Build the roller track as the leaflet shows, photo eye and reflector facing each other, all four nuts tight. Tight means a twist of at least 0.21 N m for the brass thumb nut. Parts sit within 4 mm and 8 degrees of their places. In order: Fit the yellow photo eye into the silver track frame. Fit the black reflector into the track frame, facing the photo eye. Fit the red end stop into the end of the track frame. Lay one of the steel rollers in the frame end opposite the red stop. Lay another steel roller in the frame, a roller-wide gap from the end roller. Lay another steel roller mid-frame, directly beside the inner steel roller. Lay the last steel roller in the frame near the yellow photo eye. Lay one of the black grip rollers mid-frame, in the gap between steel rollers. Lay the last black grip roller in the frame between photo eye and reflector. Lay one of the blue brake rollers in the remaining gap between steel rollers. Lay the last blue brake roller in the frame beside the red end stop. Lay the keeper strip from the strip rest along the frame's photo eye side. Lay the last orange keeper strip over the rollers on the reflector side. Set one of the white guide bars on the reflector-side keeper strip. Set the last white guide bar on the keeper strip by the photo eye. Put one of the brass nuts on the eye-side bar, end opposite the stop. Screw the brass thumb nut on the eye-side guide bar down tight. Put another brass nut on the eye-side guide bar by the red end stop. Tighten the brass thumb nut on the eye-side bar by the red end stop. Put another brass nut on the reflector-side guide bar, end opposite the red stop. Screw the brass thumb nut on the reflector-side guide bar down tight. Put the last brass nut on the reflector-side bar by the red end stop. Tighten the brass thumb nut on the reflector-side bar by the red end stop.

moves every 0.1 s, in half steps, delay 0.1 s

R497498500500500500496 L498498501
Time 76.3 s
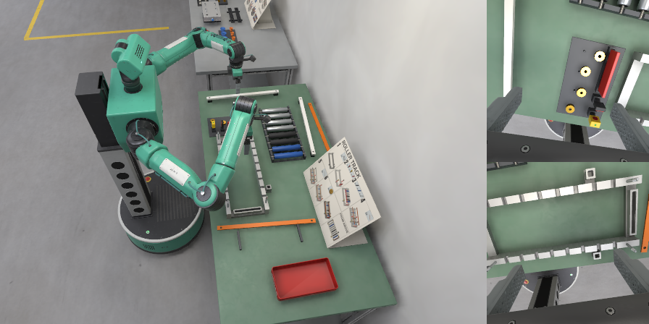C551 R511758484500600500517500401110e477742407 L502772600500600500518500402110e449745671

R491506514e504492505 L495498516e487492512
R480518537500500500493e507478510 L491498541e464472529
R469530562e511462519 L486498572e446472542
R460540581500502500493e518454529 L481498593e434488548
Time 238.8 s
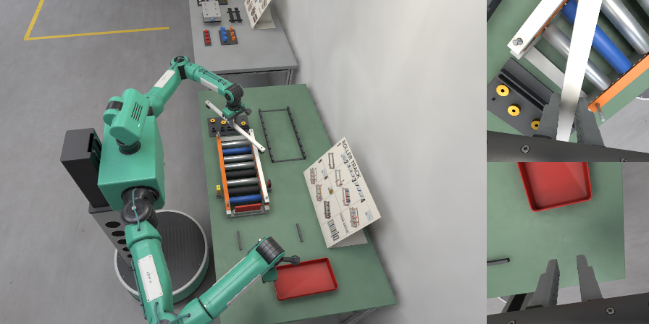C551 R529786349500600500514500401022e455747297 L499793544500600500424500435019e430749607

L482494390500534500500
L482492390500534500500e579496460
L479492389499534498500e580490450
L479492389497534500500
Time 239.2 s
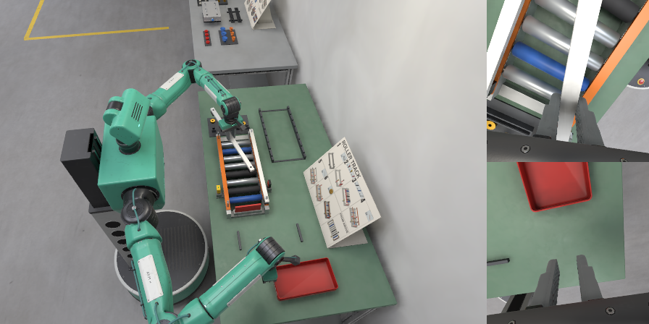C551 R530786349500600500514500401022e455746297 L496792521500600501410500456019e445749599

L480492391498534501500
L483492394498532501500
L485494412500526500500
L486494436500520500500
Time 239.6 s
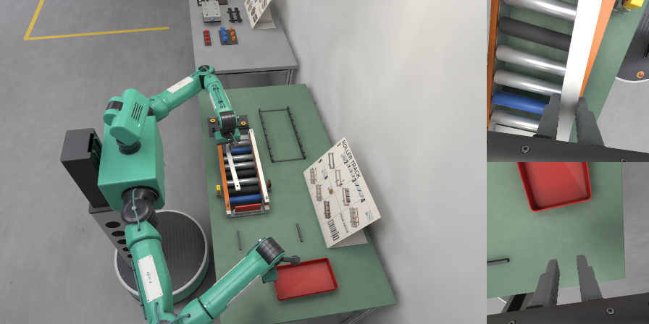C551 R530786349500600500514500401022e455746297 L493791496500600500402500480019e466748584

L491496467
hold
hold
hold
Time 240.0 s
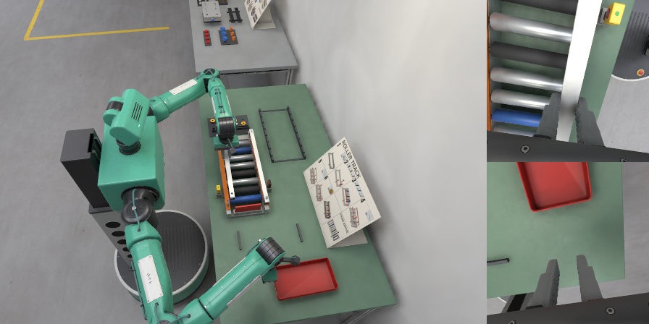C551 R529786349500600500514500401022e455746297 L492791491500600500401500485019e469747580

hold
hold
L497498502
L496498505
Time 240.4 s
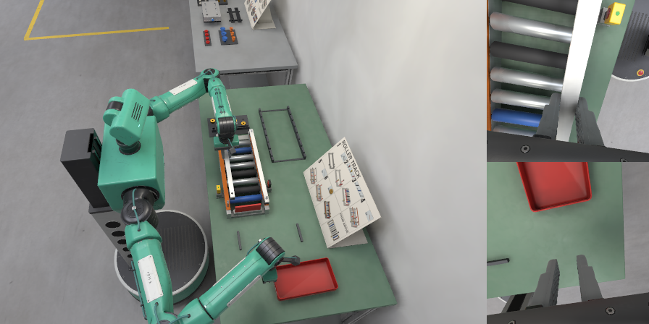C551 R530786349500600500514500401022e455746297 L492791491500600500401500485019e469747580

hold
hold
hold
L482508499499502498500
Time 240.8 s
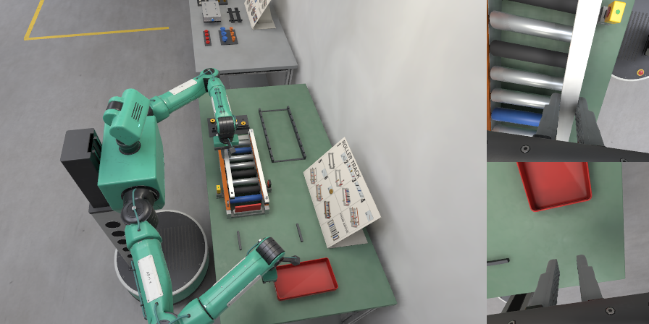C551 R529786349500600500514500401022e455746297 L492791492500600500401500485019e469748581

L468518496
L472522496
L486522498
L494522502e498510501
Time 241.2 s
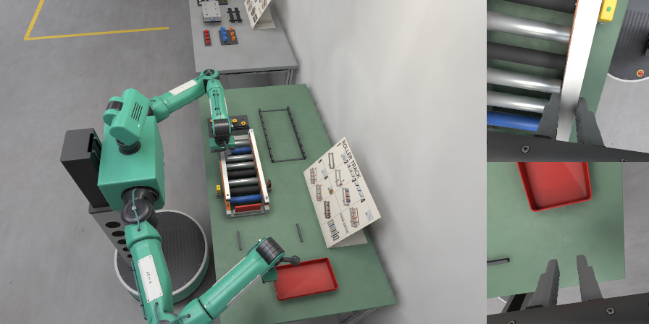C551 R529786349500600500514500401022e455746297 L487795491500600500401500485019e468749581

L497522502e498510501
L497518502e498510501
L498516501e498510504
L498510501e498506504
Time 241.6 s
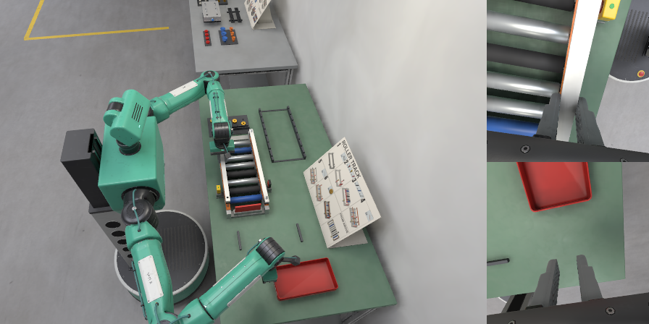C551 R530786349500600500514500401022e455747297 L487799491500600500401500485019e468752581

Le500504500
hold
hold
L497516502
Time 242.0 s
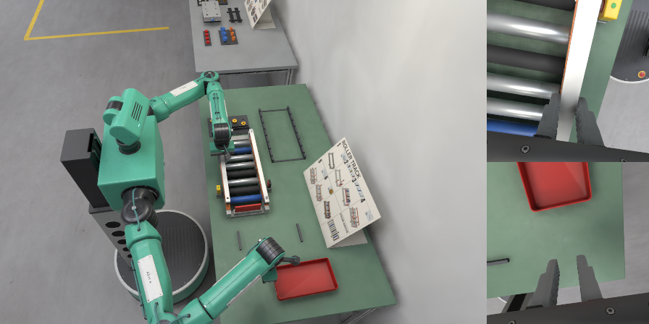C551 R530786349500600500514500401022e455746297 L487801491500600500401500485019e468752581

L497532502
L498542501
L498538501
L498530501
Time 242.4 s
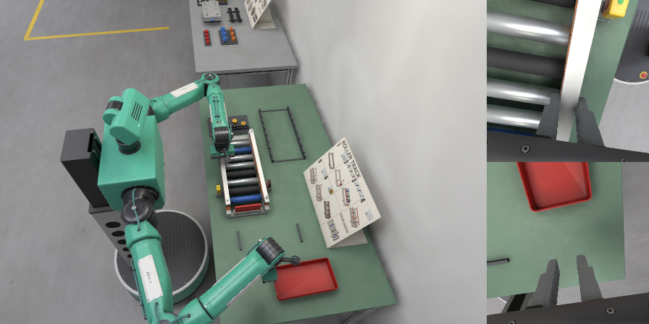C551 R530786349500600500514500401022e455746297 L487807491500600500401500485019e468756581

L498520501
L498510501
hold
hold
L498498501
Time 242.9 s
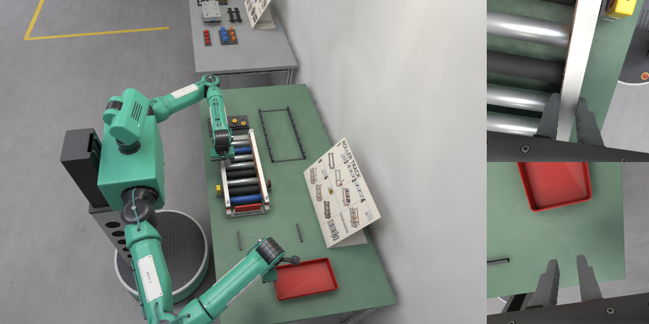C551 R529786349500600500514500401022e455746297 L487811491500600500401500485019e467759581

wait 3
L498498501500500500515
L498498501500500500513
hold
hold
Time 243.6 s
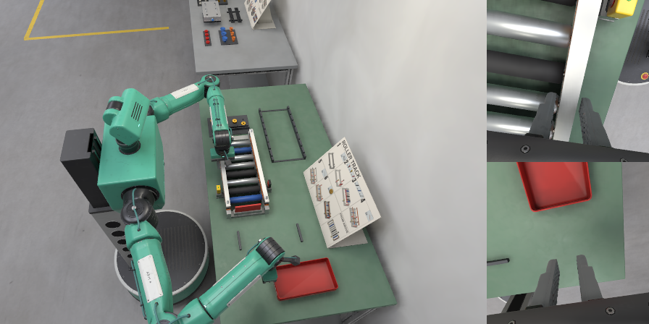C551 R530786349500600500514500401022e455746297 L487811491500600500401500485032e468759581

L497492502
L497474502
L495452511499498498500
L492434533500494500500
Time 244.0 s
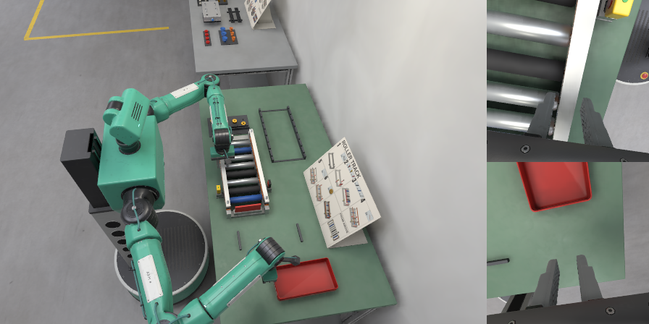C551 R530786349500600500514500401022e455746297 L487806491500600500401500485032e467756582

L485434561500488500504
L480462588500484500500
L477490605500480500500
L478504610501478502500
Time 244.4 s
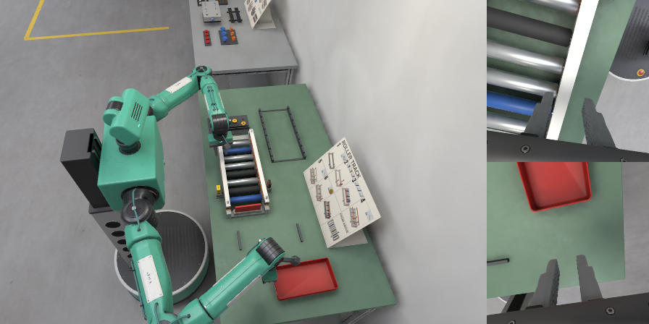C551 R529786349500600500514500401022e455746297 L484798508501600500403500474036e452752595

L478508610501478502500e388496567
L478508610500478500500
L477506611500478500500
L477506611500478500500
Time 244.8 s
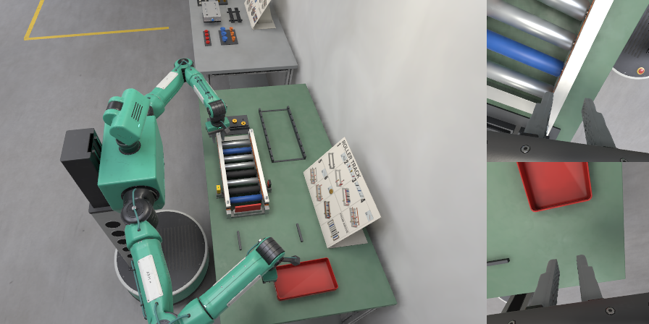C551 R530786349500600500514500401022e455746297 L480799528500600499408500461036e434751605

L478508610500478500504
L478508610500478500500
L478508610503478500500
L480506608503478500500
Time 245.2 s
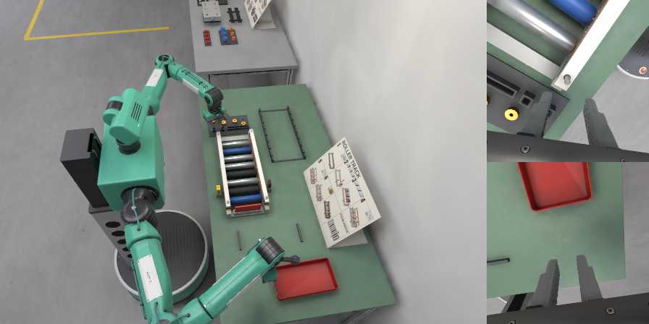C551 R529786350500600500514500401022e455746297 L475801554500600499417500445040e403751612

L480506608500478500500
L478508610500478500500
L480518606502478499500
L481538593502476499500
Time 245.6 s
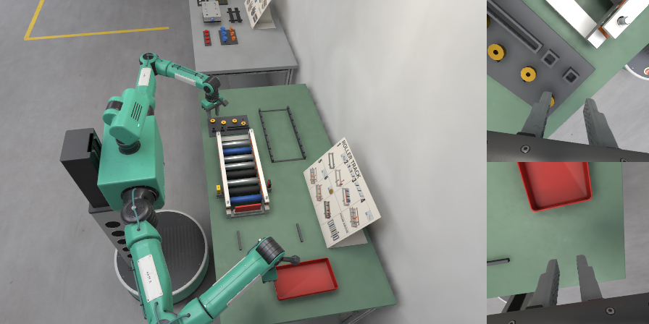C551 R529786350500600500514500401022e455746297 L471804576500600500426500432040e385749612

L486556572500476500500
L491560541500482500500
L496548515502490499500
L498524501502496499500
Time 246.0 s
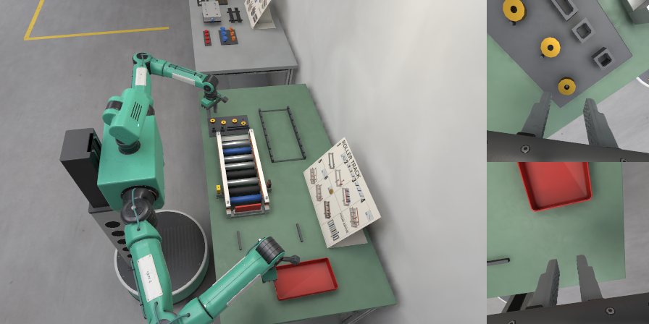C551 R529786350500600500514500401022e455746297 L469815587500600500436500423040e380748611

L499506498
hold
L497498500
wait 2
L499498498
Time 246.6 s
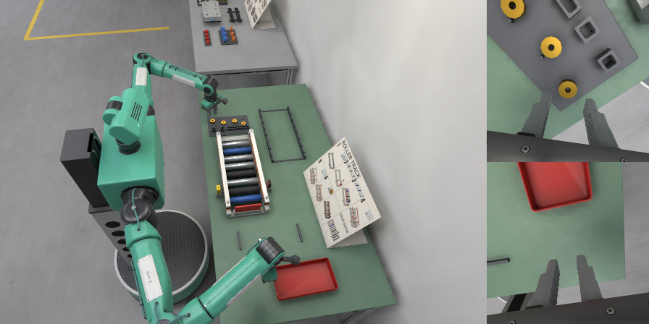C551 R529786350500600500514500401022e455746297 L468816587500600500436500423040e380748611

hold
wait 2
L499518498
L497538500
L497548500501498502500
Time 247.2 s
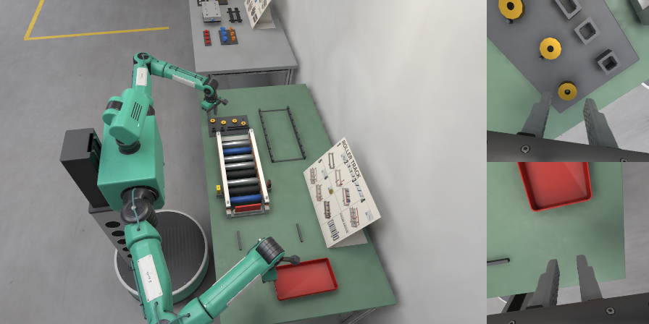C551 R529786350500600500514500401022e455746297 L469818586500600500436500423040e380748611

L498544501
L500536500500500500500
L497526500
L497514500
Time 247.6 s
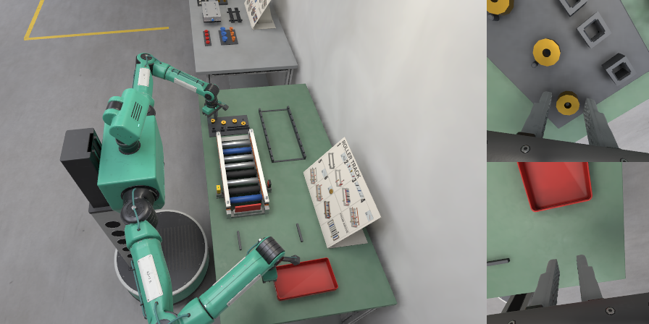C551 R530786350500600500514500401022e455746297 L469827586500600500436500423040e382749612

hold
hold
L499498498500500500460
hold
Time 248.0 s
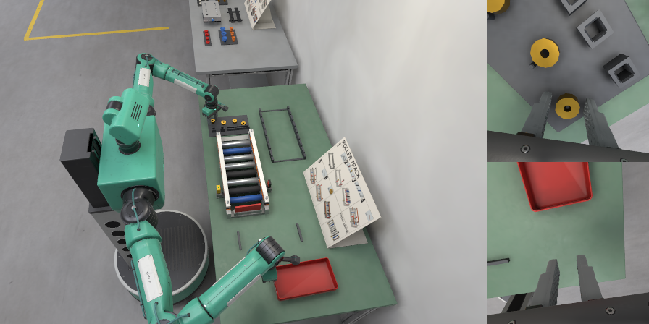C551 R529786350500600500514500401022e455746297 L468829587500600500436500423040e382750612

hold
hold
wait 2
L498480501
L499460498500498500500
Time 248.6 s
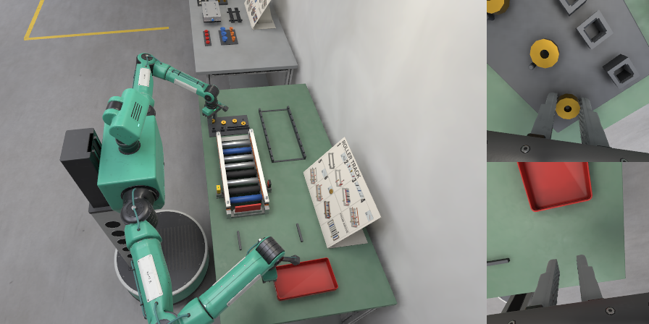C551 R529786350500600500514500401022e455746297 L468828586499600500436500423027e383750612

L501442484500482500500
L507436468500464500500
L513440453500448500500
L514452445500436500500
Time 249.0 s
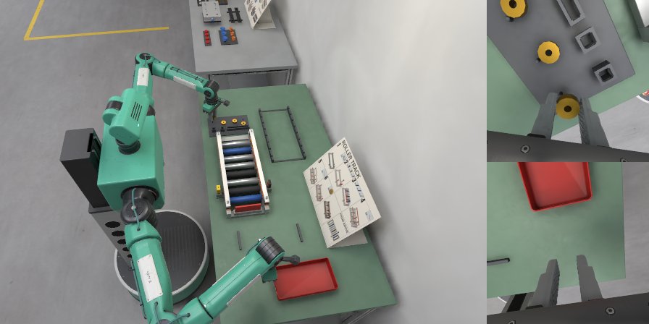C551 R529786350500600500514500401022e455746297 L470817582500600500451500413027e382749612

L517460441500432500500
L517460441500430500500e548502505
Re500494503 L515460439500430500500e548498502
L514460441499430498500e551498502
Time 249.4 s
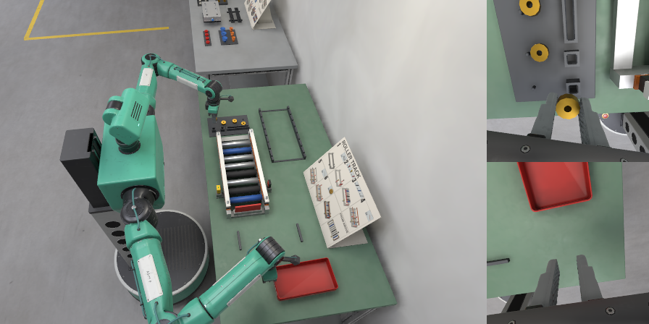C551 R530786350500600500514500401022e455746297 L474807568500600500504500400027e393750612

L514462441499430498500e554500500
L517460441500430500500
L517458441500430500500
L515462442497430500500
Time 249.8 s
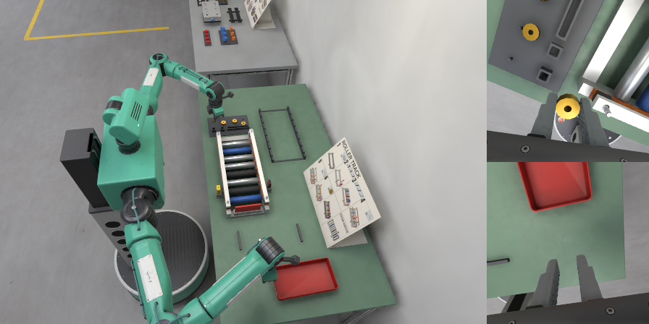C551 R529786350500600500514500401022e455746297 L477800558500600500546500411027e401750612

L512474449499430498500
L511490457500432500500
L507508473500444500500
L502520486500460500500
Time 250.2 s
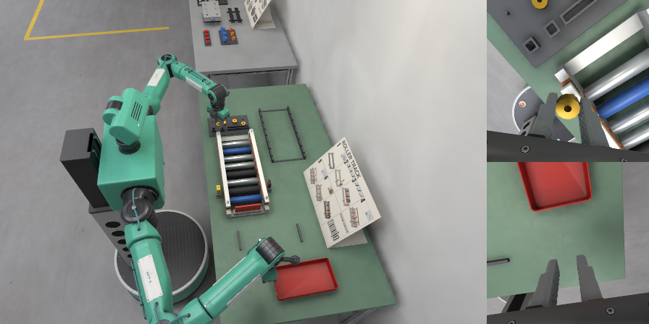C551 R530786349500600500514500401022e455746297 L481797547500600500585500447027e414750611

L498516497499478498500
L497506500
hold
L497498500500500500500
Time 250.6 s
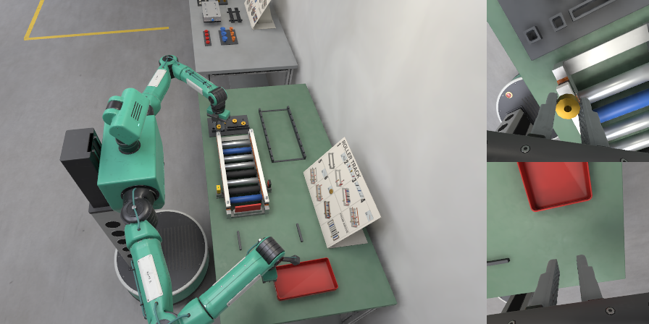C551 R529786349500600500514500401022e455746297 L481799546500600500590500455027e414751611

hold
L497500500
L494506492
L491514484e512500496
L492518486e509498499
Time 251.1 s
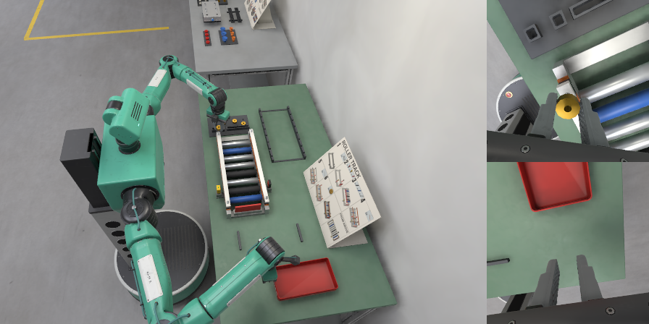C551 R529786350500600500514500401022e455746297 L480800545500600500590500455027e414751611

L494518492500500500500
L496516498
L497514500
L498508501
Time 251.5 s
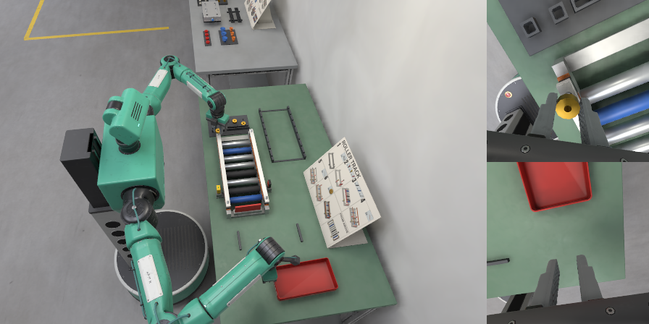C551 R529786349500600500514500401022e455746297 L479804544500600500590500456027e415752611

hold
hold
L497508500
L497516500500508500500
L498512501500544500500
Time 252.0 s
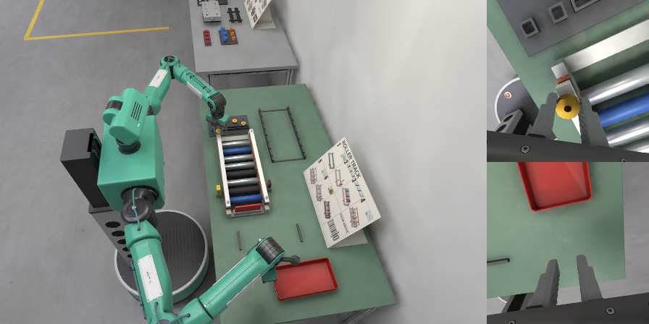C551 R529786349500600500514500401022e455746297 L480806544500600500590500456027e415752611

L500504500500586500500
L499502498500608500500
L499502498500612500500
L499502498500612500500e504496499
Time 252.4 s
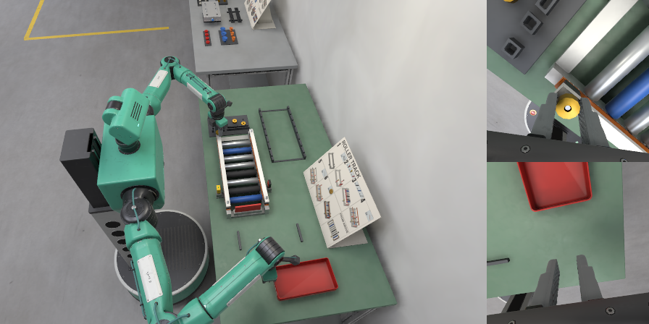C551 R529786350500600500514500401022e455746297 L479807544500600500557500418027e415753610

L499502498500612500500
L499502498500614500500
L499502498500614500500
L499502498500612500500
